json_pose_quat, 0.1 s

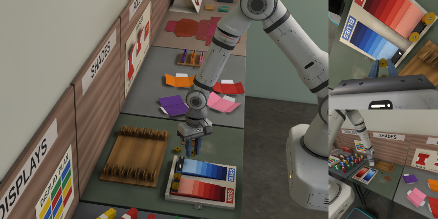R 486 -35 73, -1 -1 -100, 79 61 -1, 23. Base. Camera 413 1366 1067, 11 -85 -51, -99 -16 5
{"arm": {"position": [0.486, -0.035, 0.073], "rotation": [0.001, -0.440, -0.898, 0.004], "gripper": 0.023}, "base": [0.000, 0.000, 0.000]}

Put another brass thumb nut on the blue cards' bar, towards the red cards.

{"arm": {"position": [0.509, -0.005, 0.074], "rotation": [0.002, -0.371, -0.928, 0.001], "gripper": 0.000}}
